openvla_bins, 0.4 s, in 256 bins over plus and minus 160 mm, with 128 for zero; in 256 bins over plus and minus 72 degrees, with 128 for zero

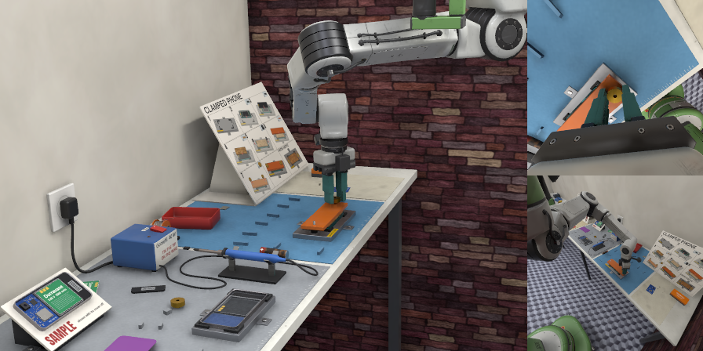R 179 54 1913, 5 96 27, 86 -18 48, 27. Base. Camera 1448, -4 -96 -27

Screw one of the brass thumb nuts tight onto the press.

128 128 128 128 128 128 113 128 128 128
